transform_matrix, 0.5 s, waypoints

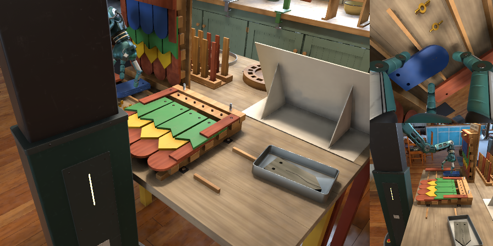R 327 -367 68, -1 17 -98, 84 53 9, 100, tips 0 -58 152, 50 29 153, -50 29 153. Base. Camera -787 204 633, 66 -53 -53, -62 -79 1
matrix: -0.539 0.842 -0.009 0.327 0.829 0.532 0.175 -0.367 0.152 0.087 -0.985 0.068; gripper: 0.100; thumb: 0.000 -0.058 0.152; index: 0.050 0.029 0.153; middle: -0.050 0.029 0.153
base: 0.000 0.000 0.000

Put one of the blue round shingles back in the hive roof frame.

matrix: -0.539 0.842 -0.009 0.327 0.828 0.532 0.175 -0.365 0.152 0.086 -0.985 0.045; gripper: 0.101; thumb: 0.000 -0.059 0.152; index: 0.051 0.029 0.153; middle: -0.050 0.030 0.153
